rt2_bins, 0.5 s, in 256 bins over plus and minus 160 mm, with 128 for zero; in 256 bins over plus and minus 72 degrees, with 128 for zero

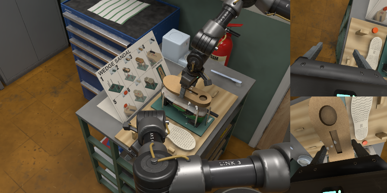R 540 -92 200, 10 -1 -99, 15 99 0, 80. L 580 271 167, 39 -4 -92, -11 -99 0, 98. Base. Camera 251 726 1096, 36 -56 -74, -85 -53 0

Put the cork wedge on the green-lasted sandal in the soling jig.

0 128 129 128 128 128 131 93 128 128 128 128 128 128 28 128 128 128
